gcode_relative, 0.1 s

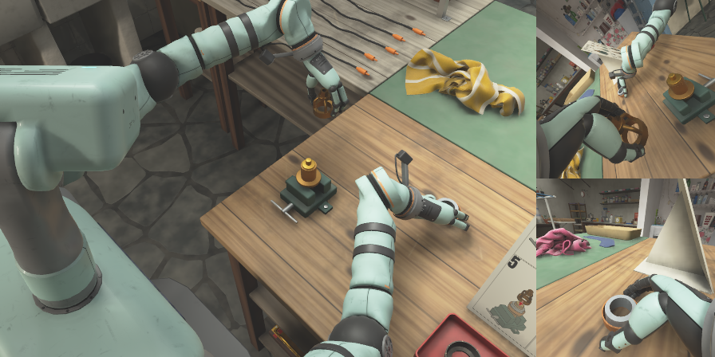R 678 -140 17, 66 8 -74, 12 -99 0, 71, tips 12 -2 104, 18 80 106, 4 81 105. L 637 159 149, 0 0 -100, -12 99 0, 38, tips 13 -14 105, 18 -66 105, 4 -64 105. Base. Camera 62 -325 839, 40 48 -78, 72 -69 -6

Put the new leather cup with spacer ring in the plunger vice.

T1 G91 G1 X0.0 Y0.0 Z0.0 A0.0 B0.0 C0.0 S68.4
T1 M100 (thumb) 0.0 2.3 0.0
T1 M100 (middle) -0.4 -1.3 0.1
T2 G91 G1 X0.0 Y0.0 Z0.0 A0.0 B0.0 C0.0 S22.7
